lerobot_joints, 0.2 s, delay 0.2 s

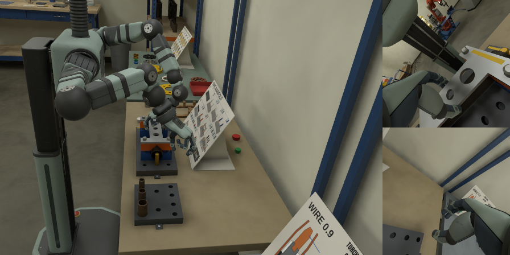R joints 157 88 38 125 82 22 -32, 414 -429 250, 0 0 -100, 90 -43 0, 37, tips 13 14 104, 20 64 106, 6 64 106, -9 34 56. L joints 114 -19 29 83 -2 -63 -143, 353 -42 123, 0 1 -100, 100 1 0, 49, tips 12 -9 104, 19 -71 105, 5 -71 105, -8 -36 47. Torso joints 820. Base. Camera 268 -1324 808, 17 87 -46, 99 -15 8
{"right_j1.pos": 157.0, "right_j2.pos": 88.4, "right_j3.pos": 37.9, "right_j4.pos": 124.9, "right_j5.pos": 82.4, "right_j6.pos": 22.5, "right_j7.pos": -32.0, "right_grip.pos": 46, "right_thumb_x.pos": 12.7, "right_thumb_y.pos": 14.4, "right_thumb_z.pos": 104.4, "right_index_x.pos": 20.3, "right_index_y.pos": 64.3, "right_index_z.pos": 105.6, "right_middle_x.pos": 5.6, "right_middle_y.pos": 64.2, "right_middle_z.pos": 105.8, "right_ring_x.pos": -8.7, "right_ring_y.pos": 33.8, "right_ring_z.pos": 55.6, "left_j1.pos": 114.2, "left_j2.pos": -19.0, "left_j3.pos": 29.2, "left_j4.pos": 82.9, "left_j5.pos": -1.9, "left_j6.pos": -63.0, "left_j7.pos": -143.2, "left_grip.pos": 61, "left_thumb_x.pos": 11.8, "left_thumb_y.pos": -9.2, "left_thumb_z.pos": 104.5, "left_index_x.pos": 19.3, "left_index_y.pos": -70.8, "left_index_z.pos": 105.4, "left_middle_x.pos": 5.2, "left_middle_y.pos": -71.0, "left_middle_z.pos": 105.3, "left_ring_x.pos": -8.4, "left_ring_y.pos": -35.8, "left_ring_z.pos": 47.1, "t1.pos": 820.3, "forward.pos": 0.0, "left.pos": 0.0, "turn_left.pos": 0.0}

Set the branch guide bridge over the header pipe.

{"right_j1.pos": 156.9, "right_j2.pos": 88.2, "right_j3.pos": 37.8, "right_j4.pos": 124.9, "right_j5.pos": 82.2, "right_j6.pos": 22.5, "right_j7.pos": -31.9, "right_grip.pos": 46, "right_thumb_x.pos": 12.7, "right_thumb_y.pos": 14.2, "right_thumb_z.pos": 104.4, "right_index_x.pos": 20.3, "right_index_y.pos": 64.3, "right_index_z.pos": 105.5, "right_middle_x.pos": 5.6, "right_middle_y.pos": 64.2, "right_middle_z.pos": 105.8, "right_ring_x.pos": -8.7, "right_ring_y.pos": 33.8, "right_ring_z.pos": 55.3, "left_j1.pos": 113.6, "left_j2.pos": -19.2, "left_j3.pos": 28.9, "left_j4.pos": 82.4, "left_j5.pos": -2.0, "left_j6.pos": -62.8, "left_j7.pos": -143.4, "left_grip.pos": 42, "left_thumb_x.pos": 13.2, "left_thumb_y.pos": -24.1, "left_thumb_z.pos": 102.5, "left_index_x.pos": 18.8, "left_index_y.pos": -63.9, "left_index_z.pos": 104.6, "left_middle_x.pos": 6.0, "left_middle_y.pos": -62.9, "left_middle_z.pos": 104.3, "left_ring_x.pos": -8.4, "left_ring_y.pos": -36.5, "left_ring_z.pos": 46.3, "t1.pos": 820.3, "forward.pos": -0.1, "left.pos": 0.0, "turn_left.pos": 0.0}
